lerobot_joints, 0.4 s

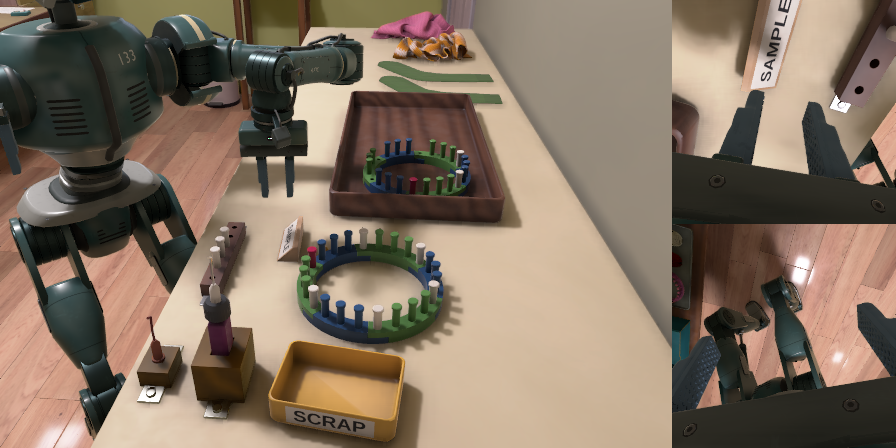R joints 120 66 -81 127 -57 110 -96, 294 -252 227, 0 0 -100, -28 -96 0, 110. L joints 90 47 -79 114 95 -101 28, 406 176 99, 0 0 -100, -64 -77 0, 32. Torso joints 329. Base. Camera 1136 -317 554, -65 56 -52, 65 76 0
{"right_j1.pos": 120.3, "right_j2.pos": 65.7, "right_j3.pos": -81.4, "right_j4.pos": 126.8, "right_j5.pos": -56.9, "right_j6.pos": 110.1, "right_j7.pos": -95.7, "right_grip.pos": 100, "left_j1.pos": 90.0, "left_j2.pos": 46.6, "left_j3.pos": -78.5, "left_j4.pos": 114.0, "left_j5.pos": 94.9, "left_j6.pos": -100.7, "left_j7.pos": 28.2, "left_grip.pos": 29, "t1.pos": 329.3, "forward.pos": 0.0, "left.pos": 0.0, "turn_left.pos": 0.0}

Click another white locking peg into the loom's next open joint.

{"right_j1.pos": 120.1, "right_j2.pos": 65.8, "right_j3.pos": -81.5, "right_j4.pos": 127.1, "right_j5.pos": -57.1, "right_j6.pos": 109.8, "right_j7.pos": -95.6, "right_grip.pos": 100, "left_j1.pos": 89.9, "left_j2.pos": 32.0, "left_j3.pos": -80.4, "left_j4.pos": 111.7, "left_j5.pos": 93.5, "left_j6.pos": -98.6, "left_j7.pos": 37.1, "left_grip.pos": 29, "t1.pos": 331.4, "forward.pos": 0.2, "left.pos": -0.1, "turn_left.pos": 0.0}
